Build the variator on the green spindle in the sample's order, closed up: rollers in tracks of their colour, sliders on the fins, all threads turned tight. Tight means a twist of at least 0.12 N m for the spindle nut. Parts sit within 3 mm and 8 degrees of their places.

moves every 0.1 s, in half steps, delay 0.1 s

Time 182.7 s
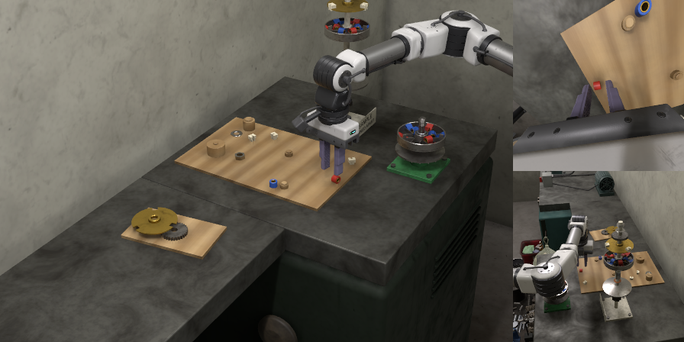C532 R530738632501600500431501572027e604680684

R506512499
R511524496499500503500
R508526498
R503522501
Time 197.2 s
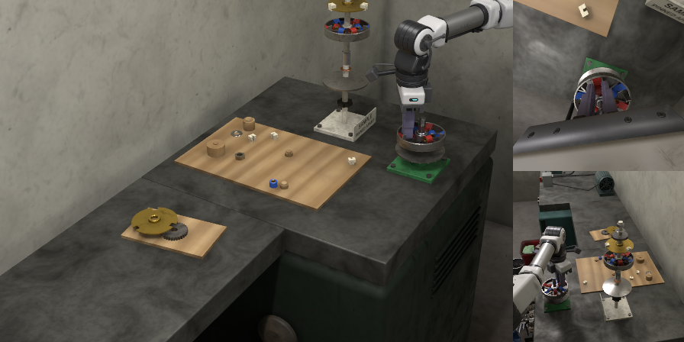C532 R574727651501600500504500600014e651671698

hold
hold
R500492500
R500470500
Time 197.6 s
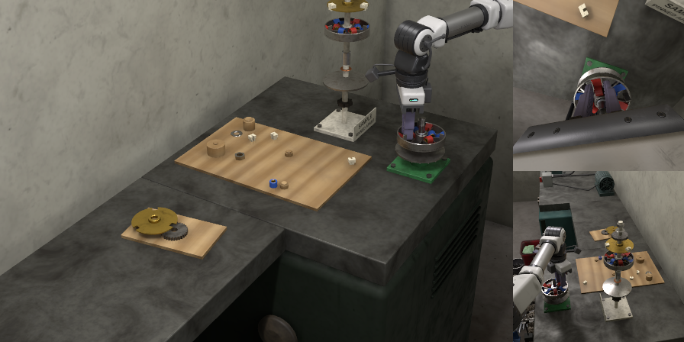C532 R574727651501600500504500600020e651671699

R488456495500500500511
R455466487
R422488479
R406510474
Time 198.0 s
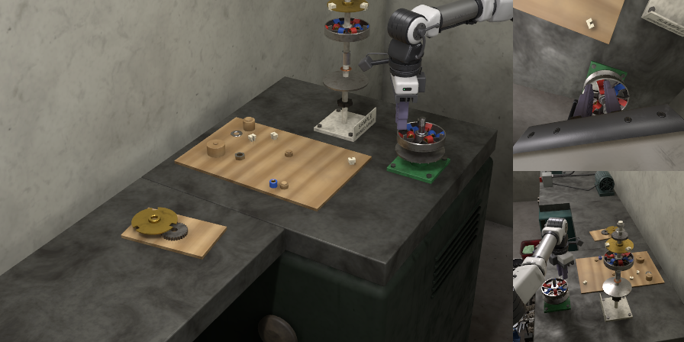C532 R570721650500600500504500600020e646667697

R402522472499498503500
R400526473499498503500
R400528473
R399530471
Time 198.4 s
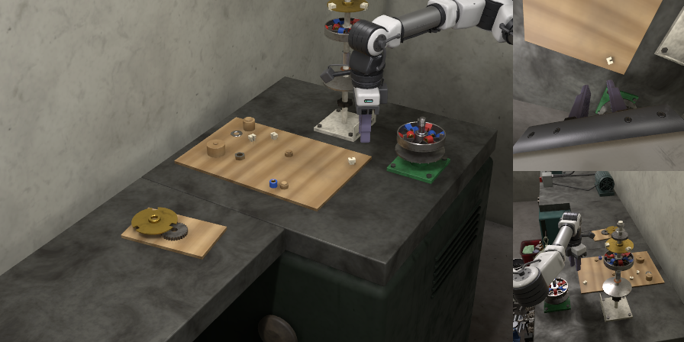C532 R546725644501600500503500600031e625668693

R400532473
R400530473501498502500
R399530474
R400532473
